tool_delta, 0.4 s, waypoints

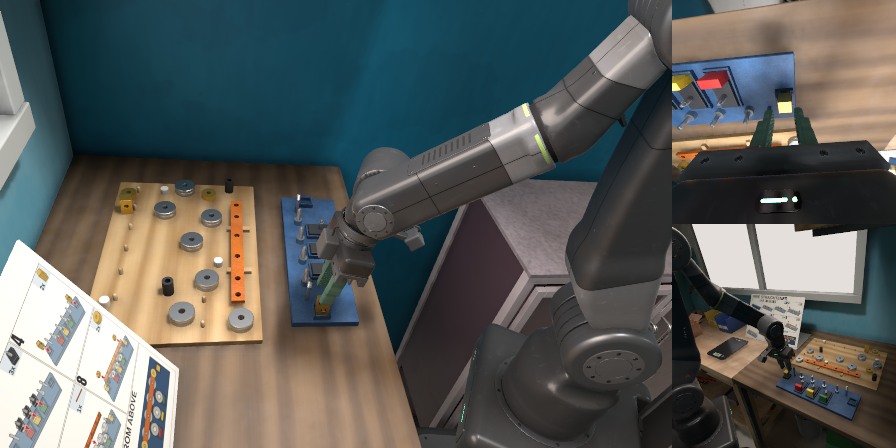R 83 582 523, -21 98 -3, 14 0 -99, 28. Base. Camera 1509, 11 64 76, 99 -17 0

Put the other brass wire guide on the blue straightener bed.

R435457482500499500503 B500500500
